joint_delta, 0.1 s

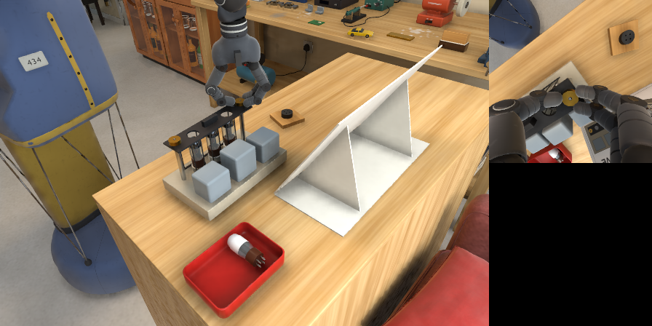R joints 119 5 -107 90 -76 29 131, 743 145 151, -1 0 -100, 73 68 0, 18, tips 0 -24 159, 15 17 160, -15 16 160. Torso joints 505. Camera 1225 -464 593, -48 60 -63, 81 58 -7

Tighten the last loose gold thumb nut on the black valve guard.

R514498480507524511272507t500496500i500506500m500506500
